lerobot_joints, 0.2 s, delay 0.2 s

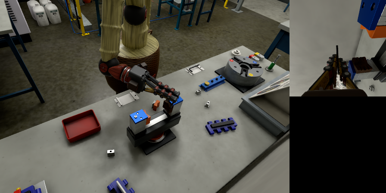R joints 62 14 35 107 103 78 -67, 516 -349 229, 98 19 -10, -10 -1 -100, 4. Torso joints 207. Camera 684 -769 692, -39 56 -73, 78 63 7
{"j1.pos": 62.0, "j2.pos": 14.1, "j3.pos": 35.1, "j4.pos": 107.3, "j5.pos": 103.3, "j6.pos": 78.4, "j7.pos": -66.6, "grip.pos": 3, "t1.pos": 206.8}

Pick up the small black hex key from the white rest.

{"j1.pos": 62.0, "j2.pos": 13.9, "j3.pos": 35.2, "j4.pos": 107.4, "j5.pos": 103.5, "j6.pos": 78.4, "j7.pos": -66.8, "grip.pos": 11, "t1.pos": 206.8}
